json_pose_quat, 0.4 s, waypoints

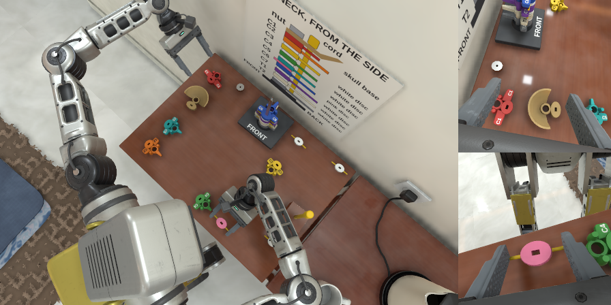R 257 -36 58, -70 -14 -70, -20 98 0, 64. L 443 409 186, 18 -65 -73, -96 -26 0, 80. Base. Camera 263 -67 1117, 12 19 -97, 86 -52 0
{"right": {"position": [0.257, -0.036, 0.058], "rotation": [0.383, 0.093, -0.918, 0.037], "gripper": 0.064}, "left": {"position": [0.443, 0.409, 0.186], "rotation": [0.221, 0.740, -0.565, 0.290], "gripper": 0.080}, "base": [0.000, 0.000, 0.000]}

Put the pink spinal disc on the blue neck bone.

{"right": {"position": [0.273, -0.006, 0.090], "rotation": [0.365, -0.115, -0.923, -0.044], "gripper": 0.051}}
